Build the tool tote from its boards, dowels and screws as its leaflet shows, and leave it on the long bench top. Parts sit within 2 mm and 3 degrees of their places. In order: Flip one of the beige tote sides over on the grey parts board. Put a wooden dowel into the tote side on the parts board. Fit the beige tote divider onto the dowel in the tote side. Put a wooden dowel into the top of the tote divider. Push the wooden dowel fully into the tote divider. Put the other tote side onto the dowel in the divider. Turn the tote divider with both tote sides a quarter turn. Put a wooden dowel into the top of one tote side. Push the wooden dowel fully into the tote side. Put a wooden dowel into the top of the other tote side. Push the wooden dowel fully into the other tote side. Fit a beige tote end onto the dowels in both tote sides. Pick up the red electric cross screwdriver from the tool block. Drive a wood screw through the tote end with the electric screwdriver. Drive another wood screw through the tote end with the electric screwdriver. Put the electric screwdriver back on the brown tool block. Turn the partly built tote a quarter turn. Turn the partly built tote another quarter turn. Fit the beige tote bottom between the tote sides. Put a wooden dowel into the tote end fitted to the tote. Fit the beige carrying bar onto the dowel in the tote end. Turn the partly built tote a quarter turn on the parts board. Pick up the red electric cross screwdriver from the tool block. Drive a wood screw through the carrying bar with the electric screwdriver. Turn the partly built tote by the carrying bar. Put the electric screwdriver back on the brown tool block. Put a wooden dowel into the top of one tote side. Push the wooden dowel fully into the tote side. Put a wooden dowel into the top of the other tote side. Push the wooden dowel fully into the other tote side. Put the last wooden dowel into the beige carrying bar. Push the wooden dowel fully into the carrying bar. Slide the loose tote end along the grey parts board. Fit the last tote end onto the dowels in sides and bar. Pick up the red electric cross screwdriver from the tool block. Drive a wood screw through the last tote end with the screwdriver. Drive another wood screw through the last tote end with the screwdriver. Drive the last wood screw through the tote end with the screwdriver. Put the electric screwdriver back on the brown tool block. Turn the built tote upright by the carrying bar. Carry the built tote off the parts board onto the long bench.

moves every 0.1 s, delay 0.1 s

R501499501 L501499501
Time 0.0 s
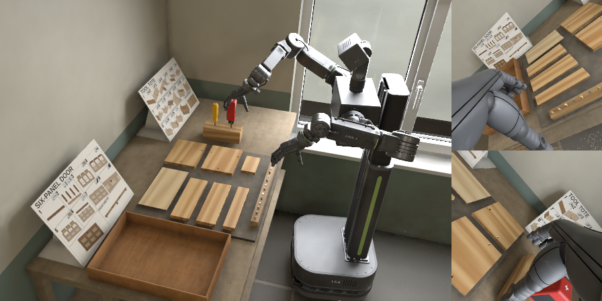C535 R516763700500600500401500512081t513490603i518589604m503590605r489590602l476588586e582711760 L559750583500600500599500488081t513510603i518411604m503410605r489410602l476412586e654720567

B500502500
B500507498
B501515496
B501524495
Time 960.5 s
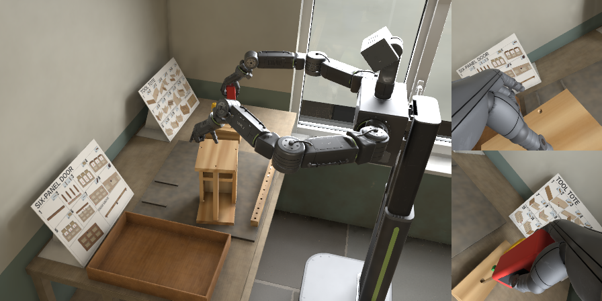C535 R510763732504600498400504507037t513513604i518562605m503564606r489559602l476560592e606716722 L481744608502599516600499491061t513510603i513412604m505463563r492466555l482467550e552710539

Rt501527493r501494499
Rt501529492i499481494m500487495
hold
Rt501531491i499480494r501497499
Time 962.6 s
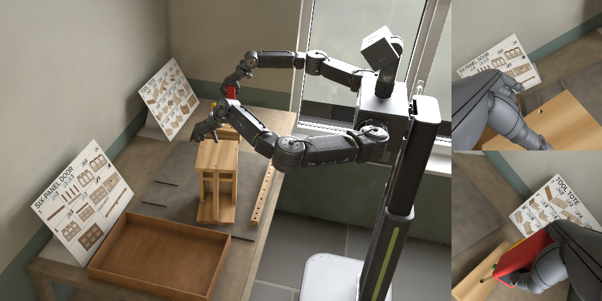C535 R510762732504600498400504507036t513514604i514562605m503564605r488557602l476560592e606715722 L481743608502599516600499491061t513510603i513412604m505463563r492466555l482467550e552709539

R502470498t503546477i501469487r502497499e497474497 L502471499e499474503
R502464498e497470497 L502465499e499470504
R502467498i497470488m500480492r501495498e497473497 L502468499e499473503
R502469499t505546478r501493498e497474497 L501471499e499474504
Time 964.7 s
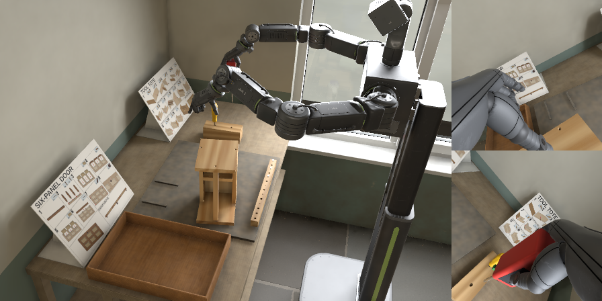C535 R510731732504600498400504507036t513515604i517562605m503564605r489554602l476560592e606684722 L481712608502599516600499491061t513510603i513412604m505463563r492466555l482467550e552678539

B507518500
B513534500
L497502492 B517545500
B518550500
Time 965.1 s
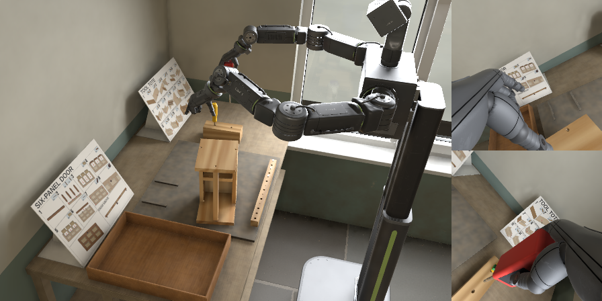C535 R505731726503600497400503507036t513515604i517562605m503564605r489554602l476560592e601683716 L477711602502599516600499491061t513510603i513412604m505463563r492466555l482467550e548678533

B517546500
B513536500
B507520500
hold
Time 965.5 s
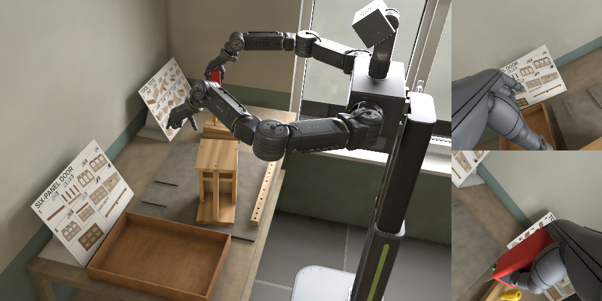C535 R491731707504600499400504507036t513515604i517562605m503564605r489554602l476560592e590683701 L462713582503598517600499491061t513510603i513412604m505463563r492466555l482467550e536678517

hold
hold
hold
hold
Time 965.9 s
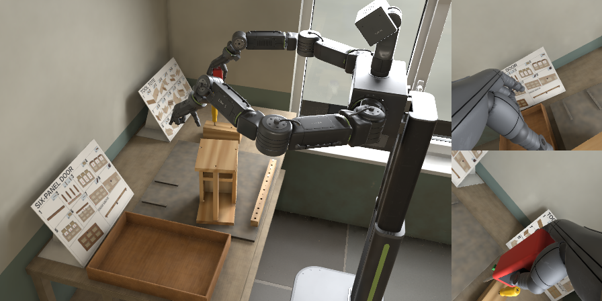C535 R494731711503600497400503507036t513515604i517562605m503564605r489554602l476560592e590683700 L466711587502599516600499491061t513510603i513412604m505463563r492466555l482467550e535678516

hold
hold
hold
hold
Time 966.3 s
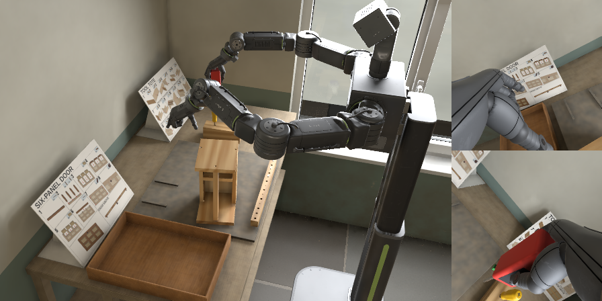C535 R492731708504600498400504507036t513515604i517562605m503564605r489554602l476560592e589683699 L464712584503599517600499491061t513510603i513412604m505463563r492466555l482467550e535678516

hold
hold
hold
hold
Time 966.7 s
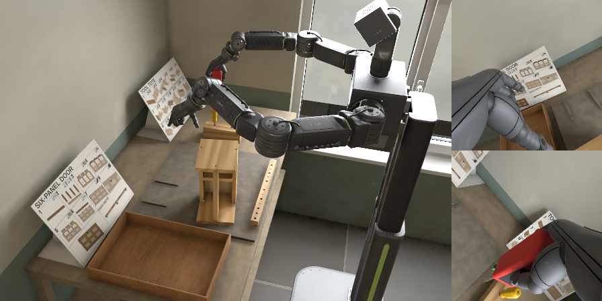C535 R493731710504600498400504507036t513515604i517562605m503564605r489554602l476560592e589683700 L464712585502599516600499491061t513510603i513412604m505463563r492466555l482467550e535678516

hold
hold
hold
hold
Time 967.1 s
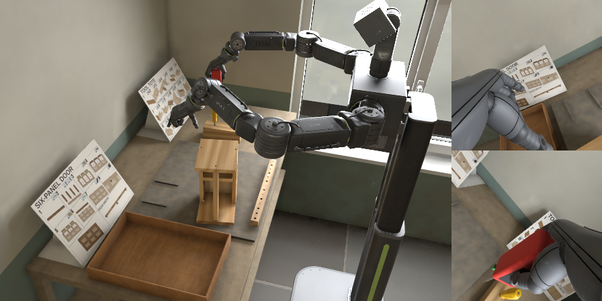C535 R493731709504600498400504507036t513515604i517562605m503564605r489554602l476560592e589683700 L464712585502599517600499491061t513510603i513412604m505463563r492466555l482467550e535678516

hold
hold
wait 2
Li501499500m500501503
Li503499500m499497517
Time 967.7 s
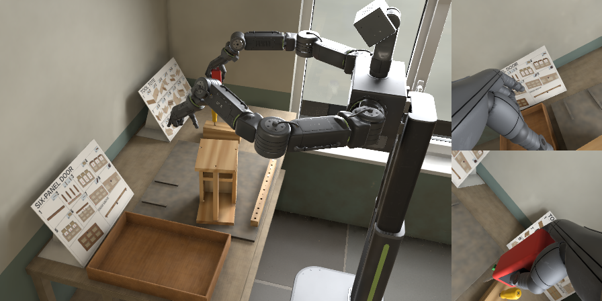C535 R493731709504600498400504507036t513515604i517562605m503564605r489554602l476560592e589683700 L464712585502599516600499491061t513510603i513412604m505463563r492466555l482467550e535678516

Li506499500m499484533
Li506500500m500458536
Lm501457524
Lm501464508
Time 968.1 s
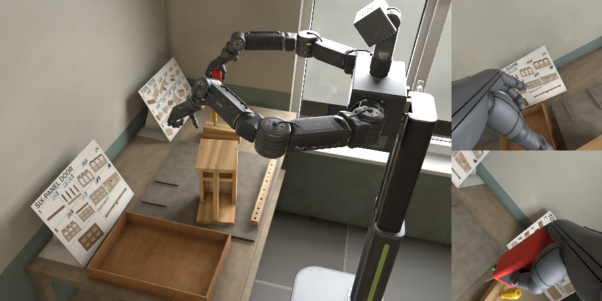C535 R493731709504600498400504507036t513515604i517562605m503564605r489554602l476560592e589683700 L464712585502599516600499491073t513510603i519413605m504437602r492466555l482467550e535678516

Lm501482501
hold
hold
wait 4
R507500494500499500500 L503501498501499499500t500493501i501500500m500502500
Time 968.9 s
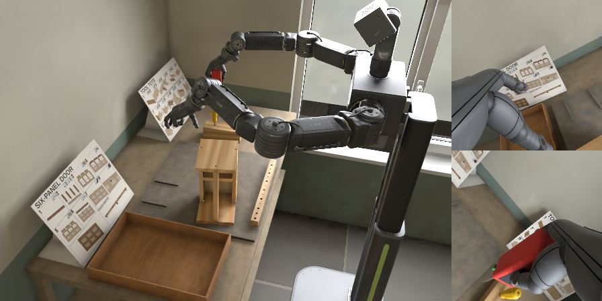C535 R493731709504600498400504507036t513515604i517562605m503564605r489554602l476560592e589683700 L464712585502599516600499491081t513510603i519415605m506411605r492466555l482467550e535678516

R512503488500498500500 L505503496503497496500t500488501i500506500m500508500
R521507478500496501500 L509507493505494493500t500485501i500510500m500512500
R528511469500494501500 L512510491508492490500t500487500m500512500
R536514460500492501500t504545478m501479491r502505501 L515514489510489487500t500487500i500508499m500512500
